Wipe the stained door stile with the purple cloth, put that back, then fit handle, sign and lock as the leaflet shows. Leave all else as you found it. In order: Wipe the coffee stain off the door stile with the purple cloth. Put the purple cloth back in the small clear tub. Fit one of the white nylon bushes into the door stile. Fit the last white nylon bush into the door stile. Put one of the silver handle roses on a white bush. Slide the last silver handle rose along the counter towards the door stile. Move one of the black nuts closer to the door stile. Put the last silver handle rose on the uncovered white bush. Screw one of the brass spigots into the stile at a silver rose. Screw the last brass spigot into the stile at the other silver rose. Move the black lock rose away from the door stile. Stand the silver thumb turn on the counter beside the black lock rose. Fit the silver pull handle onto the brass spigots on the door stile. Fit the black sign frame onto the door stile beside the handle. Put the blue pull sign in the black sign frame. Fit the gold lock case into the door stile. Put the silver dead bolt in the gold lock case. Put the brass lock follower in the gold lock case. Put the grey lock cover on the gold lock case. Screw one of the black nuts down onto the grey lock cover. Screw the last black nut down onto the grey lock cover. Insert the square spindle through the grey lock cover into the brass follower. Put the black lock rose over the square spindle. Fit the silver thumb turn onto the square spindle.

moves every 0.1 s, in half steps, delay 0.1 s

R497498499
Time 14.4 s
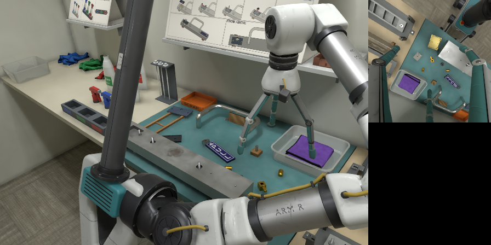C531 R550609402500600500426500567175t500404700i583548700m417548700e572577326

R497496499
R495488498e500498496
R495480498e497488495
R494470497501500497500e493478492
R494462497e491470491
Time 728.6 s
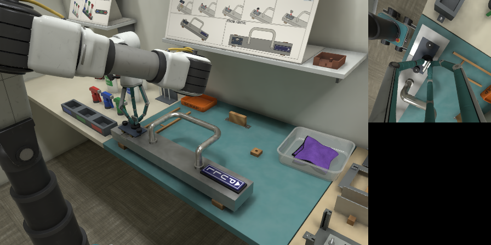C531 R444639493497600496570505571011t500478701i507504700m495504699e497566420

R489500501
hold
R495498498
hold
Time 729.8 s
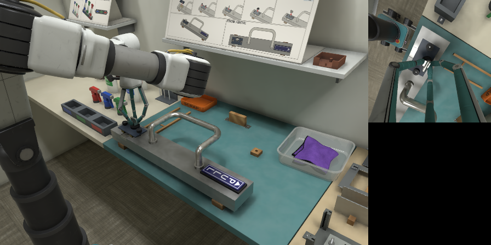C531 R443640493496600496570505571011t500478701i507504700m495504699e496567420

Rt500493500i506503500m495503499
Rt500494499i505503499
Ri505503499m495503499
Rt500494499i504503500m493504501
Rt500498500i502502501m495502501
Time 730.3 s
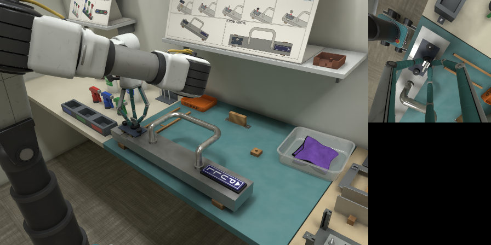C531 R443640493496600496570505571022t500473700i512506699m491507698e496567420

Rt500501500m497500501
Rt500503500
Rt500502500
hold
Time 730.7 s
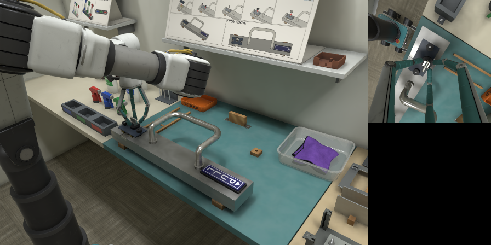C531 R443640493496600496570505571027t500472700i514508700m486508699e496567420

hold
R497484499t500501499
R496474497
R492472493504498495500
R489480488509498491500
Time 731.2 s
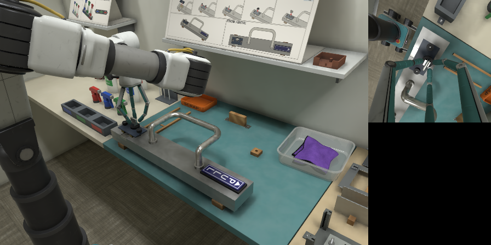C531 R443638493496600496570505571026t500473699i514508700m486508699e497566420

R489490488
R493494492504498495500
R496498497
hold
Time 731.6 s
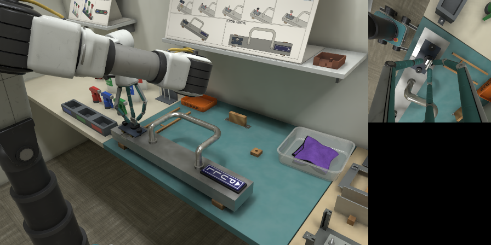C531 R442636492500600500570500572026t500473699i514508700m486508699e497566419

hold
Rt500502500i497498499m502499500
Rt500504500i495497499m504498500
Rm504498500
Rt500504500i496498500m504498500
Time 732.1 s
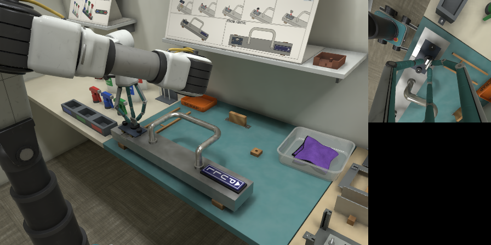C531 R442636492500600500569500572018t500477699i510506699m490506699e497566419

Rt500504500i497498500m504498500
Ri497498500m504498500
Rt500504500i496498500m504497500
Ri496498500m504497500
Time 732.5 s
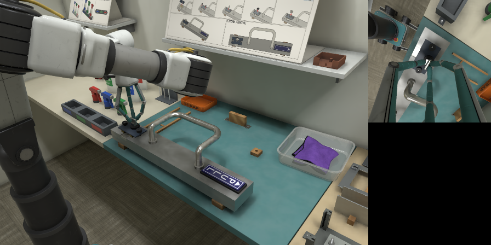C531 R442636492500600500569500572010t500481699i507504699m494504699e497566419

Rt500504500i496498500m504498500
Rt500504501
Rt500503499i495497497m506497497
Rt500510496i485492493m515491492
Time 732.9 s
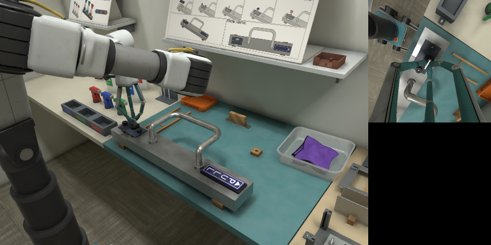C531 R442636492500600500569500572005t500484700i505503700m495503700e497566419

Rt500517493i476487488m524486487
Rt500518493i474486487m526485486
Rt500518493
hold
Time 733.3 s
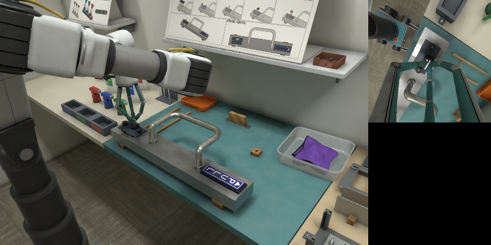C531 R442636492500600500569500572002t500486698i504502699m496502699e497566419

Ri475486487
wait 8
R497504499
R497512499
R497518499
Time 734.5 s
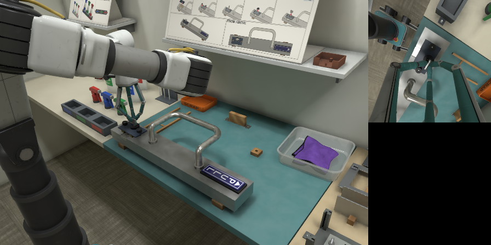C531 R442636492500600500569500572002t500486698i504502699m496502699e497566419

R497522499
R497528499
R498532496
R498530496
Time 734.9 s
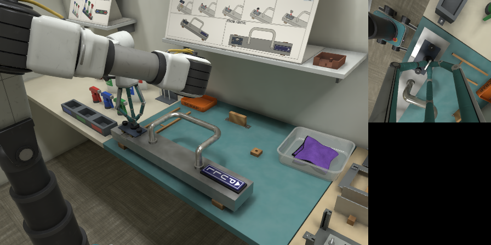C531 R442637492500600501569500572001t500487697i504502699m497502699e497567419

hold
hold
hold
R497516495
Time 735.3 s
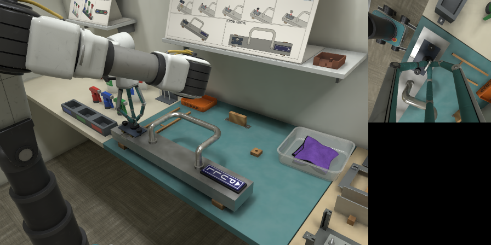C531 R442638492500600501569499572001t500487697i504502698m497502698e497567419

R497508495
R497500495
R495494496e506492499
R495494496
